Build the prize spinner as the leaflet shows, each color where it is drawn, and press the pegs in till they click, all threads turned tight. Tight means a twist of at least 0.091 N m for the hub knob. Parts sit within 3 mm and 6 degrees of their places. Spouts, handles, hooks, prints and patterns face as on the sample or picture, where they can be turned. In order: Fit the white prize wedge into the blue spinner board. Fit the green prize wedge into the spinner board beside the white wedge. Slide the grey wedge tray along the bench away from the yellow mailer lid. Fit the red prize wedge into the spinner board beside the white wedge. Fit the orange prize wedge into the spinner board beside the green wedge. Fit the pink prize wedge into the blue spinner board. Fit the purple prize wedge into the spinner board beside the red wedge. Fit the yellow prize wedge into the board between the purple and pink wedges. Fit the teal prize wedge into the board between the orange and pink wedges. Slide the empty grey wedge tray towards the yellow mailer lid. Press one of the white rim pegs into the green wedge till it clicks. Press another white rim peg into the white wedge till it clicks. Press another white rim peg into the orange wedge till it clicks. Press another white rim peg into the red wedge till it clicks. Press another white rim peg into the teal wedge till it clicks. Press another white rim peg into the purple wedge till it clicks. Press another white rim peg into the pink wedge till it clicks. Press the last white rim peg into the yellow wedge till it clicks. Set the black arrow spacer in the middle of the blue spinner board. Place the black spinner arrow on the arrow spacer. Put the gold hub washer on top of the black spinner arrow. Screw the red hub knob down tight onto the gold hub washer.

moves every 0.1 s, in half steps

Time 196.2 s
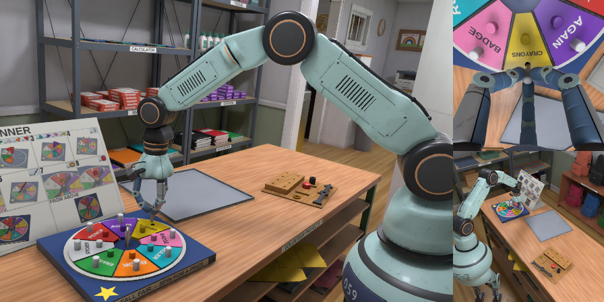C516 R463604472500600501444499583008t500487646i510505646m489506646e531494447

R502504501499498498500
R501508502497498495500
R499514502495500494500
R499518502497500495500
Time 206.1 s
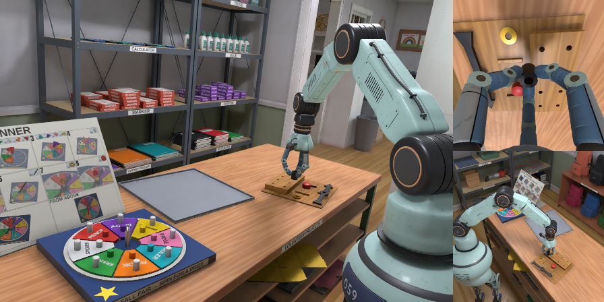C516 R571604568500600501454499589018t500483646i516509646m486508646e583490498

R422484420498508499500
R424484421499510502500
R426486421499510502500
R425486423498508499500
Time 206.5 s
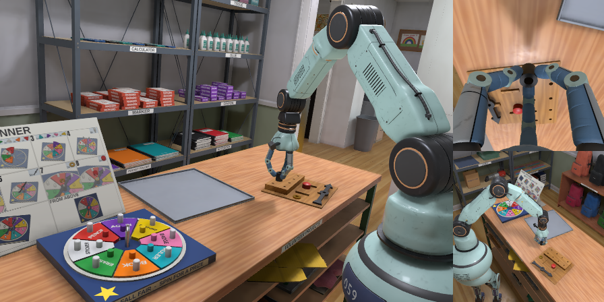C516 R554601551500600501460499592018t500483646i516509646m486508646e574482487

R423484423498508499500
R422484420498510501500
R426486421499510502500
R422488420500510500500t500510496m512491493
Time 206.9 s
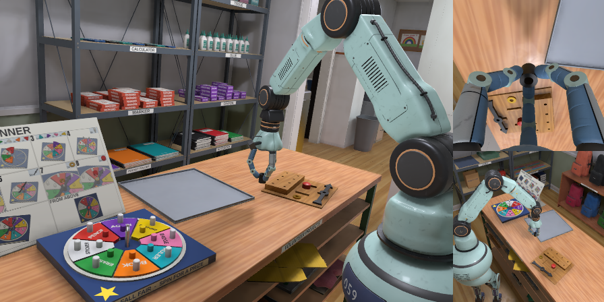C516 R538598533500600501467499594018t500483646i516509646m486508646e567477476

R424488421498508499500
R426490421498508501500
R424490421499510502500
R422490420499510502500
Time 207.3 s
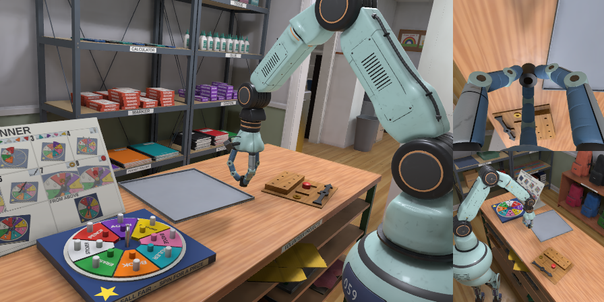C516 R521595516500600501474499596018t500483646i516509646m486508646e561474466

R422490420498508501500
R424492421498508499500
R425494423500510500500
R424496421499510502500
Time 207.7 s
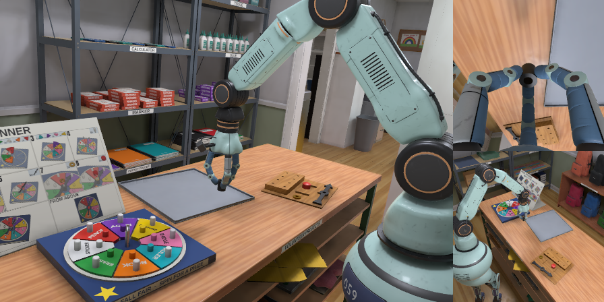C516 R504593499501600501480499598018t500483646i516509646m486508646e554474457

R422496418499510502500
R424498421498508501500
R425498423498508501500
R424498421500510500500
